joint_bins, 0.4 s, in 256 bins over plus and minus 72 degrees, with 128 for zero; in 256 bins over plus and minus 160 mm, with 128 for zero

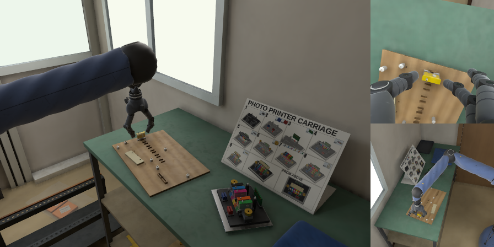R joints 15 102 -30 90 -75 10 158, 486 -902 56, 1 -2 -100, 32 -95 2, 83, tips 0 -42 177, 15 90 178, -15 37 178. Torso joints 626. Base. Camera -692 -567 736, 79 -39 -47, -45 -89 -1

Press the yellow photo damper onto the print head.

128 128 128 128 128 128 128 91 128 137 128 128 128 128 128 118 128 128 128 128 128
